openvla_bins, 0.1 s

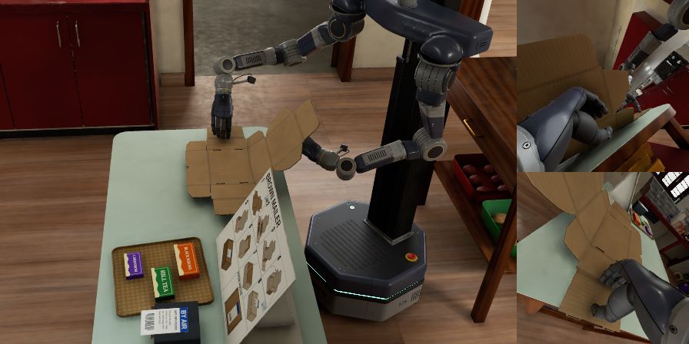R -117 -152 2337, -4 80 60, 1 60 -80, 47, tips 15 16 124, 21 78 125, 4 78 125, -12 78 122, -28 80 109. L 92 -98 2211, -82 8 57, 36 85 40, 25, tips 15 -27 124, 21 -67 126, 4 -67 126, -12 -67 122, -28 -70 109. Base. Camera 2054, 4 -80 -60

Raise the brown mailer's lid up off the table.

128 128 128 128 128 128 123 128 128 128 128 128 128 128 128 128 128 128 128 128 128 128 110 121 120 126 126 121 68 128 128 128 128 128 128 128 128 128 128 128 128 128 128 128 128 128 128
